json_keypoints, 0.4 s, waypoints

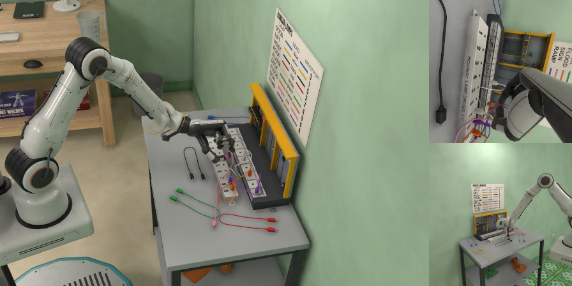R 714 -18 896, 25 -82 -51, 96 27 4, 0, tips 25 51 154, 27 79 157, 9 64 89, -14 61 79, -31 59 72. Base. Camera 66 -1074 2033, 37 66 -65, 89 -45 4
{"arm": {"points": [683.9, 80.6, 957.4, 704.4, -20.8, 895.8, 723.7, -15.4, 896.6], "thumb": [25.2, 51.4, 154.1], "index": [26.7, 78.9, 156.5], "middle": [9.4, 64.0, 88.9], "ring": [-14.2, 60.7, 79.3], "little": [-31.0, 59.2, 72.4]}, "base": [0.0, 0.0, 0.000]}

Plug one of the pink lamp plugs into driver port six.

{"arm": {"points": [684.5, 81.7, 957.2, 705.2, -19.6, 895.3, 724.5, -14.1, 896.1], "thumb": [27.2, 57.4, 152.1], "index": [26.7, 72.9, 153.5], "middle": [9.4, 64.0, 87.9], "ring": [-14.9, 60.4, 79.4], "little": [-31.0, 60.2, 71.4]}, "base": [-0.1, 0.1, 0.000]}
